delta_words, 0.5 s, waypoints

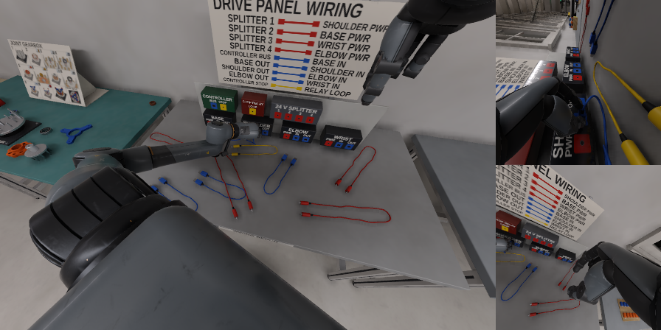R 202 139 258, 0 100 0, 58 0 82, 16, tips 17 24 124, 26 69 125, 6 44 75, -13 40 67. L 35 535 584, 26 64 72, -96 24 14, 1, tips 14 -33 122, 24 -56 124, 6 -45 64, -13 -42 57. Base. Head 35 54. Camera 584, 0 80 60, 100 0 0

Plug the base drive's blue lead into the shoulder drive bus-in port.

R right 2 down 2 away 5 tipaway 0 close 1t500500500i500500500m500500500r500500500 L right 2 down 1 away 11 tipaway 0 close 1t504476489i498524487m500500500r500500500 B500500499
